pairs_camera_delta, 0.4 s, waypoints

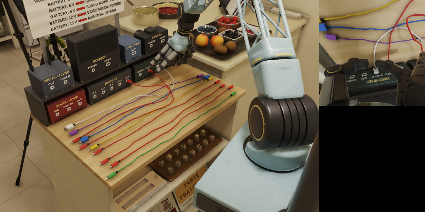R 80 -202 1544, -17 74 65, -84 23 -48, 14, tips 0 -20 158, 30 125 157, 0 18 160, -30 122 159. Camera 832, 0 -81 -59

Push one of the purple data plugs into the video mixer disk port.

position x=+42 y=+2 z=-20 rotation rx=+0.2 ry=+20.5 rz=+15.0 grip=+1 thumb thumb_x=+0 thumb_y=-1 thumb_z=+0 index index_x=+0 index_y=-1 index_z=+0 middle middle_x=+0 middle_y=+0 middle_z=+1 ring ring_x=+0 ring_y=+3 ring_z=-3
